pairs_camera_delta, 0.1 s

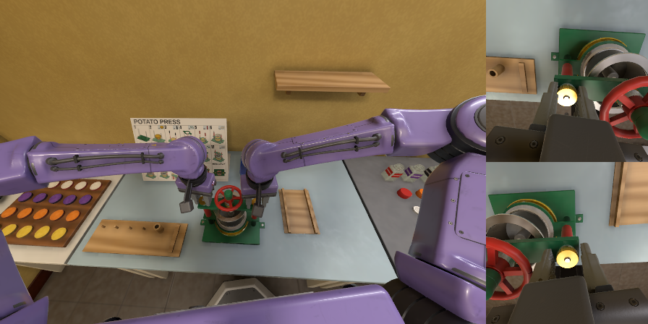R 42 129 515, 0 66 75, 100 -6 6, 39. L -128 121 521, 0 66 75, 98 13 -11, 27. Base. Head -6 49. Camera 669, 0 -66 -75

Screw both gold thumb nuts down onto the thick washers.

R: position x=+0 y=+0 z=+0 rotation rx=+0.0 ry=-24.7 rz=-28.2 | L: position x=+0 y=+0 z=+0 rotation rx=+0.0 ry=+24.7 rz=+28.2 grip=-10 | head pan=+0.1 tilt=+0.0
